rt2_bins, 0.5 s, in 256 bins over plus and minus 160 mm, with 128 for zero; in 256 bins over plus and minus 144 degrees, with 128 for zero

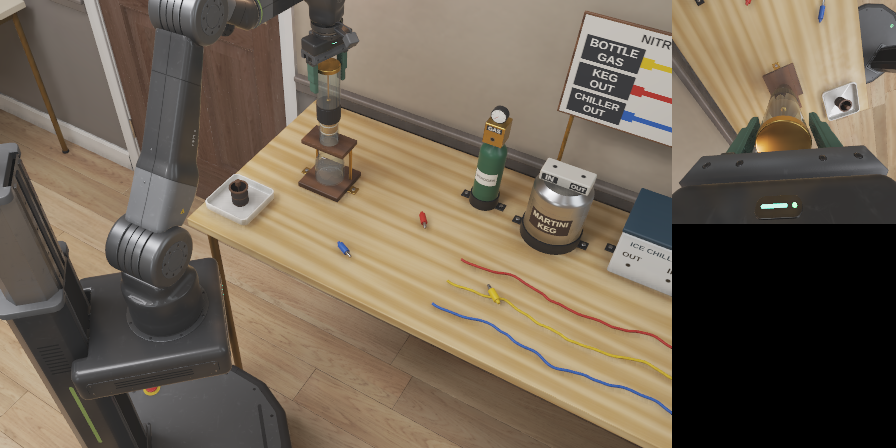R 480 391 309, 0 0 -100, -88 -48 0, 70. Base. Camera 223 -890 1184, 14 68 -72, 98 -21 -1

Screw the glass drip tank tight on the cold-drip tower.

0 128 128 128 128 128 129 144 128 128 128
